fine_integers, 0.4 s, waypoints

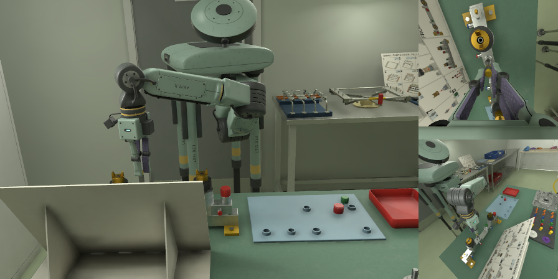R 591 -393 1035, 0 0 -100, -86 51 0, 12. Base. Camera 1548 -450 1425, -92 24 -32, 27 96 -5
59050,-39255,103483,-15463,27311,49,1223,0,0,0

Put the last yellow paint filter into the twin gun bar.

59024,-39419,101434,-15611,27319,31,878,-3,9,0
